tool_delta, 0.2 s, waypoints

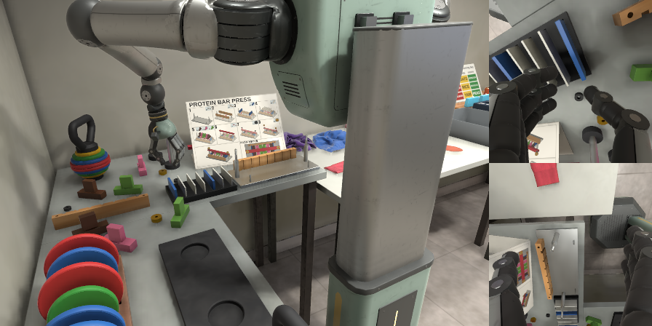R 319 287 1224, 0 100 1, 45 1 -89, 126, tips 0 -75 145, 23 74 147, 0 74 147, -23 74 147. L -278 416 1028, 9 100 1, -99 9 9, 33, tips 0 26 145, 23 -24 146, 0 -24 147, -23 -25 147. Base. Camera 548, -2 39 92, 100 4 0

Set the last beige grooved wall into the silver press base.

R500500501500500500500 L524529502499502518499t500500500i500500500m500500500r500500500 B500500500
